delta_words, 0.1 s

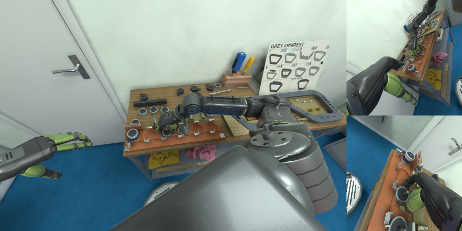R -31 520 299, 1 100 -2, -99 1 10, 43, tips 15 19 124, 24 77 126, 6 77 125, -10 43 56, -22 41 51. L -304 357 111, 20 95 23, -61 31 -73, 96, tips 15 12 123, 21 -106 124, 4 -106 125, -13 -107 122, -28 -104 102. Base. Head -30 52. Camera 553, 0 79 61, 100 0 0

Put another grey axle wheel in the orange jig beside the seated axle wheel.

R right 0 open 4t500497500i500503500m500503500r500500500l501499501 L right 0 B500500500
